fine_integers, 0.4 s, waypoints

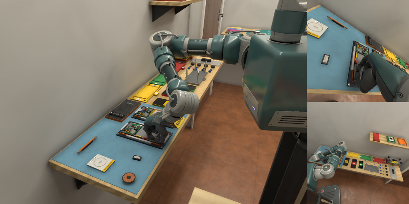R 387 -52 810, 0 -1 -100, 79 -61 0, 0, tips 18 35 106, 19 56 107, 7 45 65, -10 42 57, -22 41 52. Base. Camera 332 595 1325, 8 -87 -48, -100 -9 0
38673,-5232,80996,28130,13849,-55,19,1780,3499,10616,1887,5573,10732,667,4463,6483,-1002,4200,5732,-2169,4116,5179,0,0,0

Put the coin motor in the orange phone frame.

38663,-5231,81586,28128,13845,-103,312,1781,3351,10620,1898,5823,10748,669,4466,6474,-1011,4218,5711,-2126,4078,5244,2,13,1
